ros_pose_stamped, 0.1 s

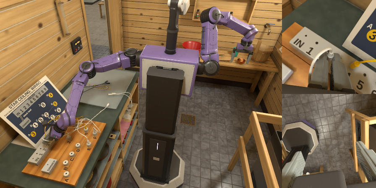R 348 -473 361, 0 0 -100, 0 -100 0, 94. L -465 613 118, -33 65 -68, 89 45 0, 10. Base. Camera -1019 -87 1023, 76 19 -62, 24 -97 1
right_pose: {position: {x: 0.3484, y: -0.4725, z: 0.3605}, orientation: {x: 1.000, y: 0.000, z: 0.000, w: 0.000}}
right_gripper: {position: 0.0940}
left_pose: {position: {x: -0.4646, y: 0.6133, z: 0.1181}, orientation: {x: -0.481, y: -0.781, z: -0.208, w: 0.341}}
left_gripper: {position: 0.0104}
base: {forward: 0.0000, left: 0.0000, turn_left: 0.000}

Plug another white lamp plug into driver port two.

right_pose: {position: {x: 0.3483, y: -0.4725, z: 0.3606}, orientation: {x: 1.000, y: 0.000, z: 0.000, w: 0.000}}
left_pose: {position: {x: -0.4754, y: 0.6346, z: 0.1058}, orientation: {x: -0.479, y: -0.781, z: -0.208, w: 0.342}}
left_gripper: {position: 0.0005}
